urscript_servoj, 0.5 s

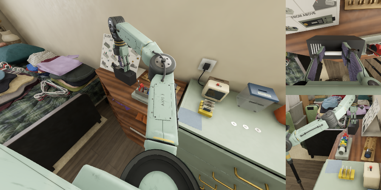R joints -7 107 -85 53 -79 105 82, 758 363 969, 0 0 -100, -35 -94 0, 49. Torso joints 590. Camera 231 28 1320, 65 24 -72, 34 -94 0
servoj([-0.1143, 1.8714, -1.4753, 0.9236, -1.3835, 1.8259, 1.4374])
rq_move(150)
set_torso([0.590])

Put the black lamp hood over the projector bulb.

servoj([0.0126, 1.9336, -1.3338, 1.0537, -1.3550, 1.9443, 0.7963])
rq_move(170)
set_torso([0.591])
